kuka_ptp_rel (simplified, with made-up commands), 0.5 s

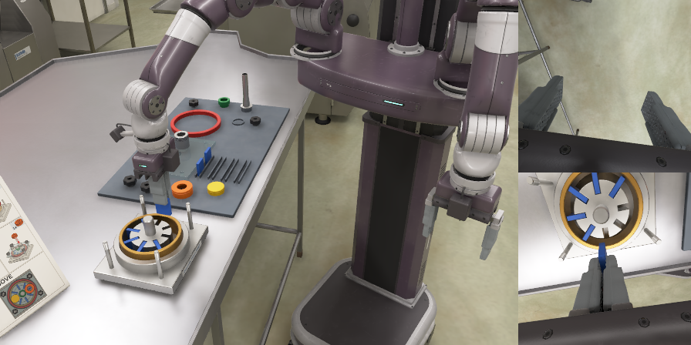R joints 5 57 15 57 0 51 -115, 588 -232 988, 0 0 -100, -94 -35 0, 7. L joints 21 26 27 108 0 19 -22, 376 312 993, 0 0 -100, 0 100 0, 94. Torso joints 828. Base. Camera 1138 469 1630, -65 -52 -56, -60 80 -3

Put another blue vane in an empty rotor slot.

R: PTP_REL {A1 0.10, A2 3.57, A3 1.23, A4 -1.23, A5 0.01, A6 -3.56, A7 -0.12}
R: GRIP(0.0)
